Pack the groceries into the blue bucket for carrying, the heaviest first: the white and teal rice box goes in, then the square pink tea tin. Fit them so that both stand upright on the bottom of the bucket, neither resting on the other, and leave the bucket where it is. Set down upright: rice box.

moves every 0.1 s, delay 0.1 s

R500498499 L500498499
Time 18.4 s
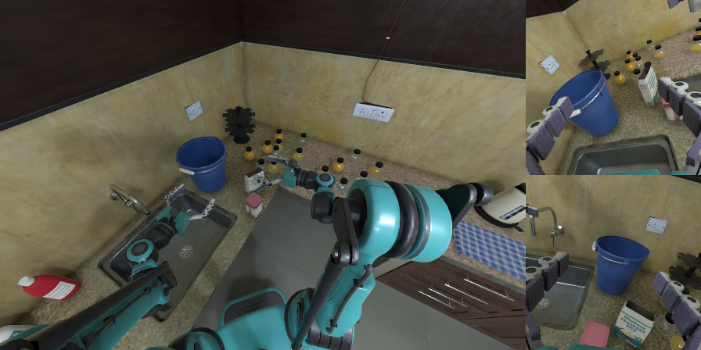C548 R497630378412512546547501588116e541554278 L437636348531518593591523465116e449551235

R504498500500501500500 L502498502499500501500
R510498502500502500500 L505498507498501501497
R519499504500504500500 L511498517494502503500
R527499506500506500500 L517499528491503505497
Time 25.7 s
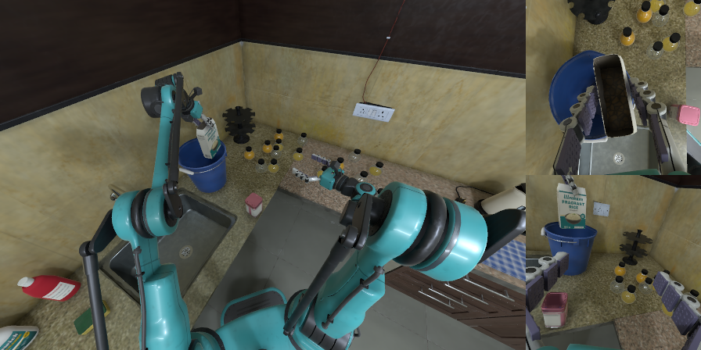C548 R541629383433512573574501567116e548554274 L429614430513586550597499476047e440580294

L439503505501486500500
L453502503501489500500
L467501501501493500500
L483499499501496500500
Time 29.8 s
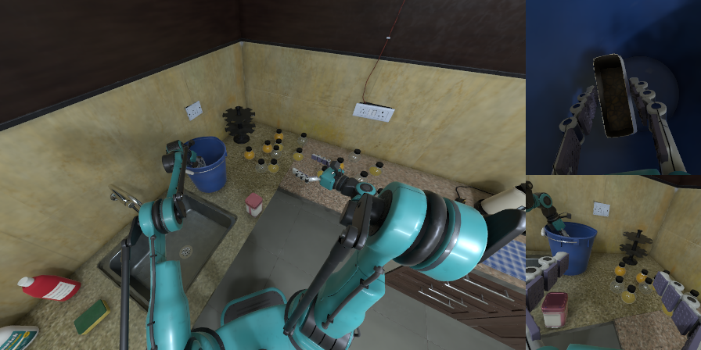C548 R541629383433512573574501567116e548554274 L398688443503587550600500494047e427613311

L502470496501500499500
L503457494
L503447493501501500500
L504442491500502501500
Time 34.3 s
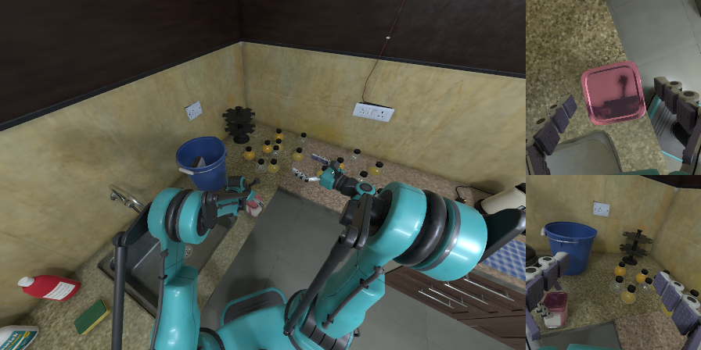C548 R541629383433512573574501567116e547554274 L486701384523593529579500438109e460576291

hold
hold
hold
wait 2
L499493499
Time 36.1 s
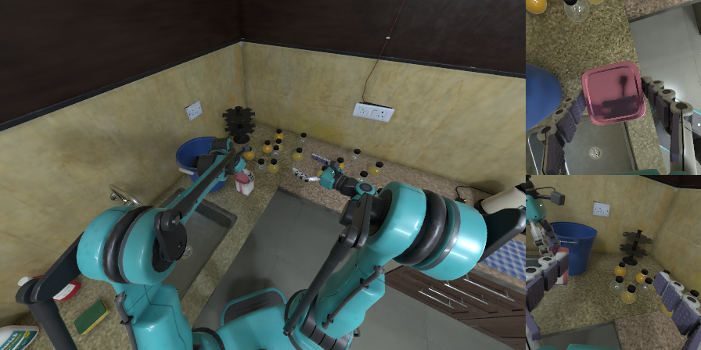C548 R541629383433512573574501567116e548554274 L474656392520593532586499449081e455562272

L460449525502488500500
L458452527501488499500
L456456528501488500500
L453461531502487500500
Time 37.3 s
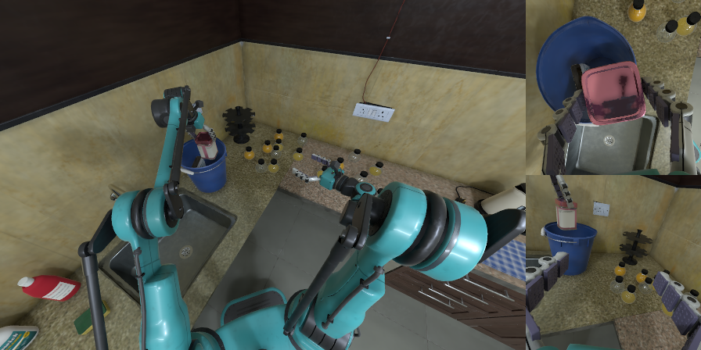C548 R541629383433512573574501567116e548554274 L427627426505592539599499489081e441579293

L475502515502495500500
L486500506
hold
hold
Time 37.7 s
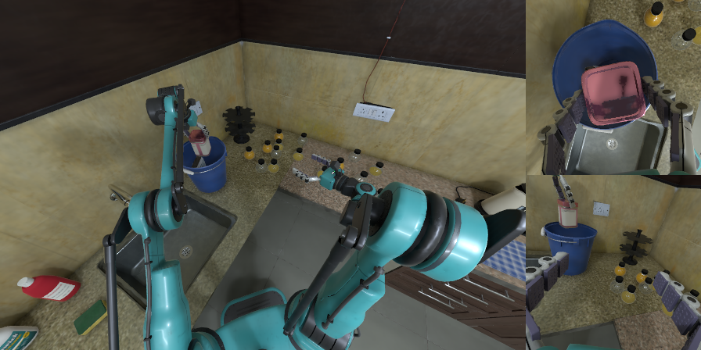C548 R541629383433512573574501567116e548554273 L418628431503591541600499495081e437591302

hold
hold
hold
L500498498
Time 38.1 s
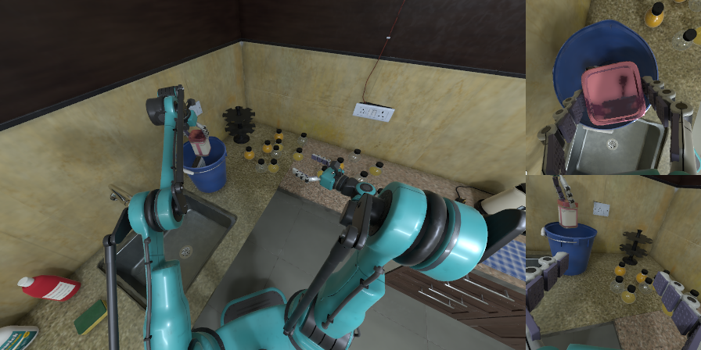C548 R541629383433512573574501567116e548554274 L418628431502591541600500495081e437591302

hold
L500501498500499500500
L500506499499499501500
L501517500
L502529502
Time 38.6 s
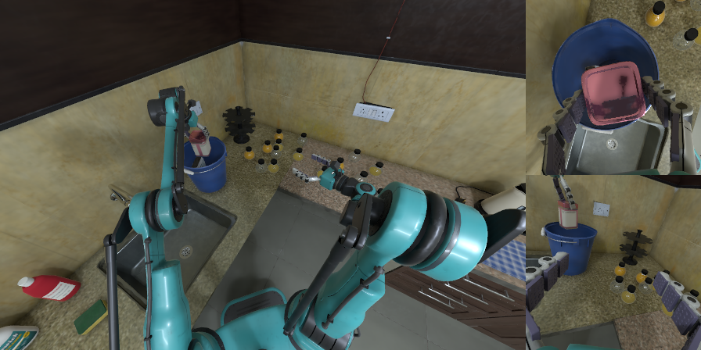C548 R541629383433512573574501567116e548554274 L418630432502592540600500496081e437591303

L502540503499500500500
L502546504498500500500
L502549504
L503551505
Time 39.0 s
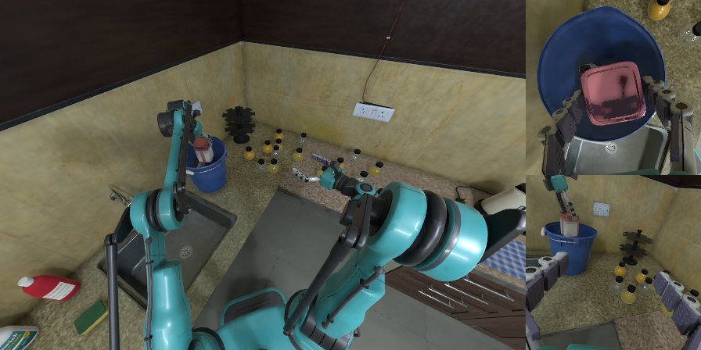C548 R541629383433512573574501567116e548554274 L419644433501592539600500496081e438591303

L503551506499500500500
L503550506
L503550507
L504550508499500500500
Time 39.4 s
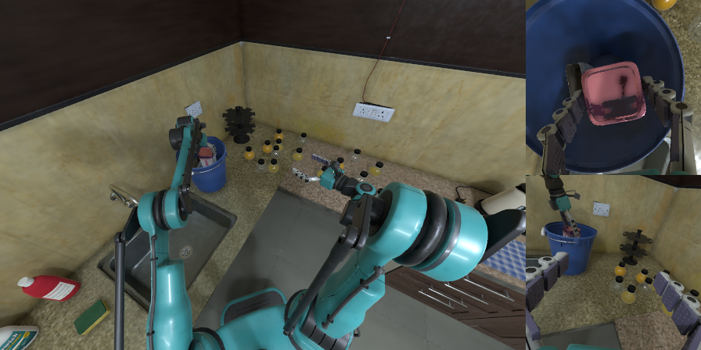C548 R541629383433512573574501567116e548554274 L420660436501593538600500496081e438596306

L504550509
L504550509
L503549509
L502548509
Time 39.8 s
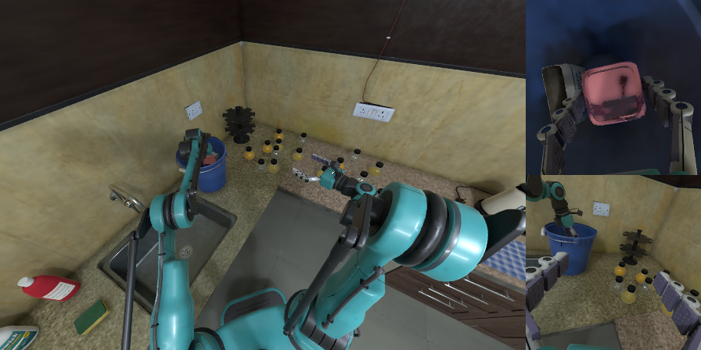C548 R541629383433512573574501567116e548554273 L422680440501593537600500496081e438605310

L501542507
L501534505
L500524503
L500516502
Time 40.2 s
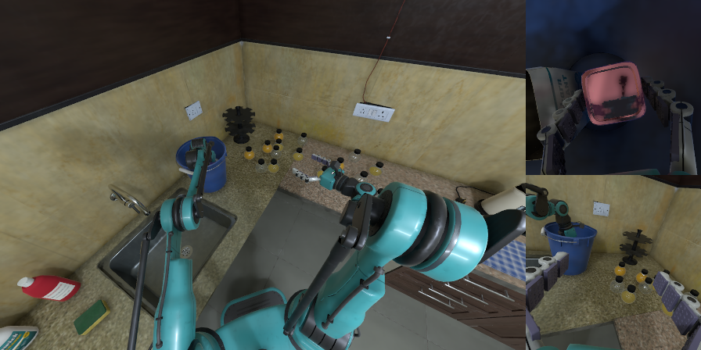C548 R541629383433512573574501567116e548554273 L423695443501593537600500496081e438617314

L499511501
L499509500
L499506499
hold
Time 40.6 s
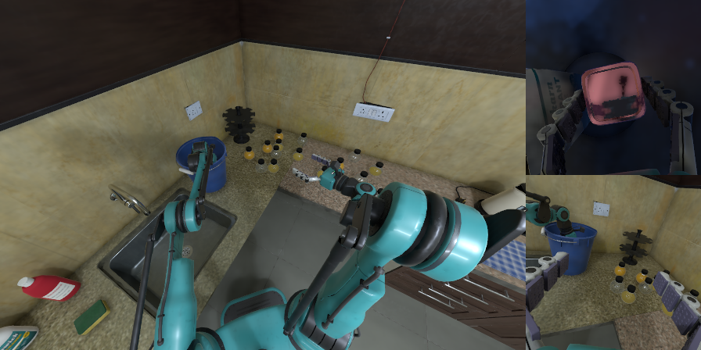C548 R541629383433512573574501567116e548554273 L422700444501593537600500496081e438622315

hold
hold
L499498499500500500500
hold
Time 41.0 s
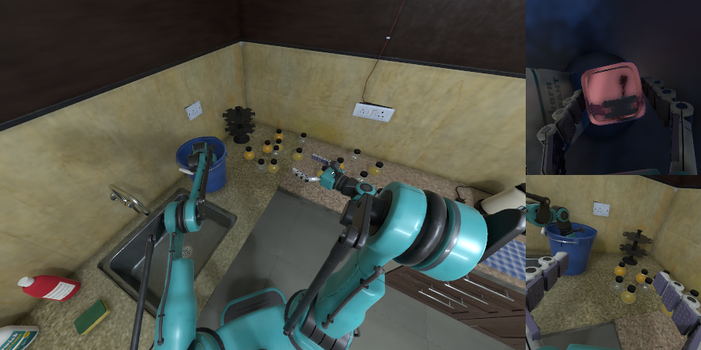C548 R541629383433512573574501567116e548554274 L422700444501593537600500496081e438623316

hold
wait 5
L500498498500500500510
L500499498500500500509
L500500498
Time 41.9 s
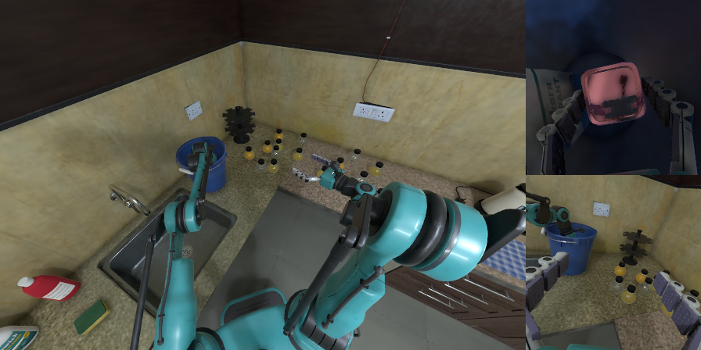C548 R541629383433512573574501567116e548554274 L422700444501593537600500496087e438623316

L500495498
L500487497
L500474495
L499462492
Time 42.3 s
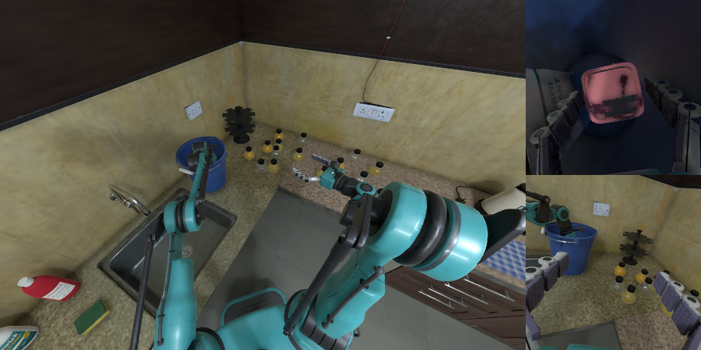C548 R541629383433512573574501567116e548554274 L423698443501593537600500496090e438622315

L498453489
L497449488
L496447487
L496446488
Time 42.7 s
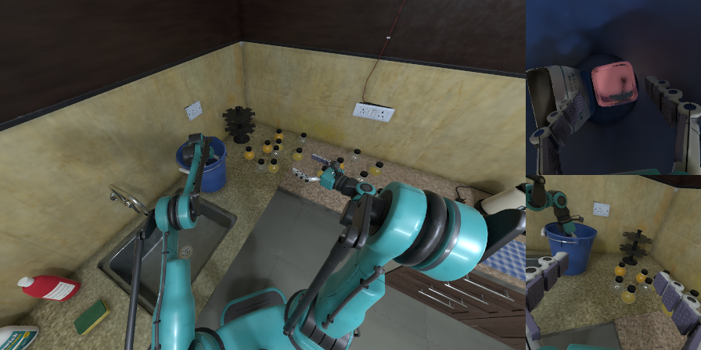C548 R541629383433512573574501567116e548554274 L422684441501593537600500496090e438611312

L496444489
L498442490501500500506
L501441485504500500500
L504442477508500500515
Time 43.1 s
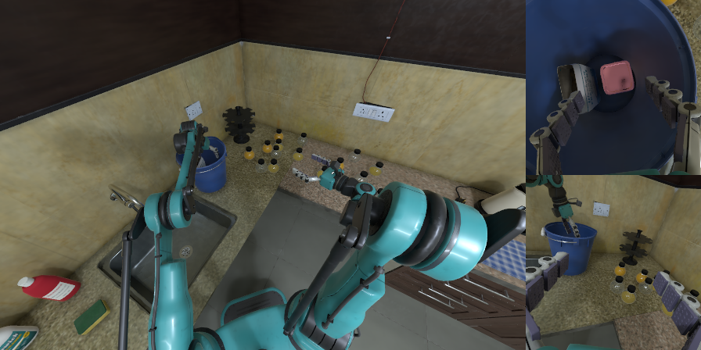C548 R541629383433512573574501567116e548554274 L421665437501593537600500496092e438600308

L507446466513500499500
L510451458517500499508
L510459454518500499500
L510467456517500499503
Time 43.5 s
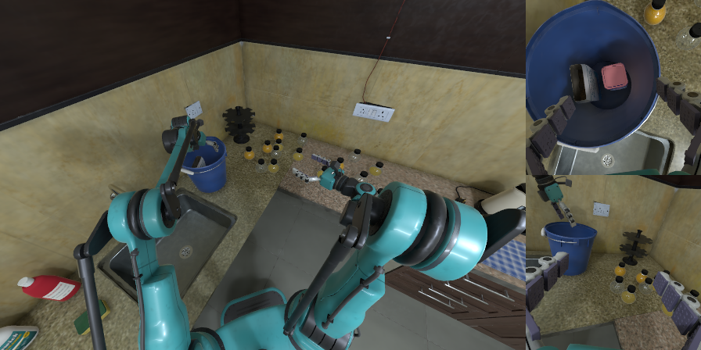C548 R541629383433512573574501567116e548554274 L424647427502586551600500496113e440578293

L507477465513500499500
L505485476509500500500
L502491487
hold
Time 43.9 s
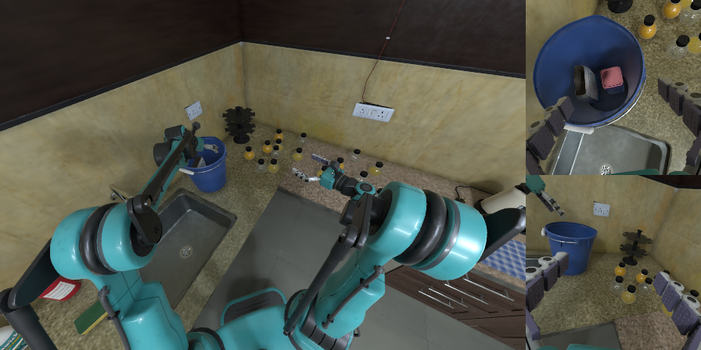C548 R541629384433512573574501567116e548554275 L426640416502577563600500496116e443564275

hold
hold
hold
hold
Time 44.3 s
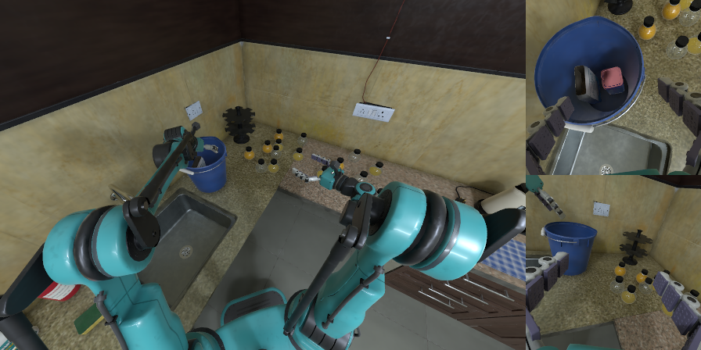C548 R541629383433512573574501567116e548554274 L427639415502577564600500496116e443563273

hold
hold
hold
hold
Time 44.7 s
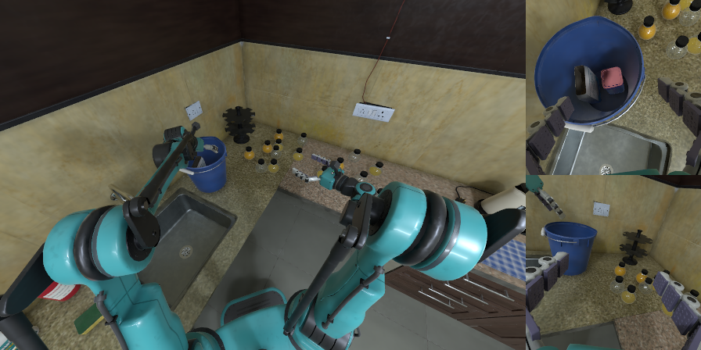C548 R541629383433512573574501567116e548554274 L427639415502577564600500496116e443563273

done
